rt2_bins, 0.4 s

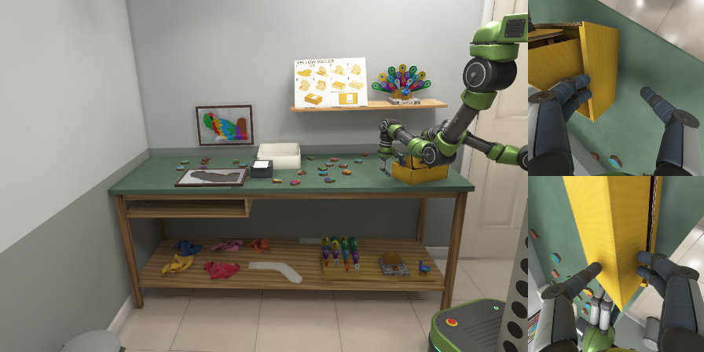R 568 45 134, 45 -1 -89, -89 1 -45, 48, tips 0 -29 145, 12 36 146, -12 36 146. L 609 154 71, 1 -52 -86, 4 86 -51, 69, tips 0 44 145, 12 -43 147, -12 -42 146. Base. Camera -906 1356 703, 90 -29 -33, -32 -95 -4

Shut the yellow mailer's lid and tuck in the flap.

0 119 128 114 129 136 127 146 128 122 129 128 128 128 128 128 128 128 128 128 128 128 128 144 128 128 128 128 128 128 128 127 128 128 128 128
